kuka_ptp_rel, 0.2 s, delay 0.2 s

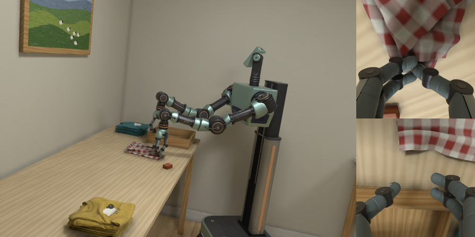R joints 51 -13 64 -9 -115 24, 634 -132 108, 1 -1 -100, 95 -31 1, 41, tips 0 -30 145, 12 29 147, -12 28 147. L joints 54 -12 47 -8 -100 39, 659 122 45, 1 0 -100, -86 -50 -1, 0, tips 0 5 142, 12 -6 144, -12 -5 144. Torso joints 661. Base. Camera 1087 2003 646, -26 -95 -19, -96 24 12

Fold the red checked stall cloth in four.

R: GRIP(41.6)
L: PTP_REL {A1 0.31, A2 -0.19, A3 0.55, A4 -0.08, A5 -0.87, A6 0.06}
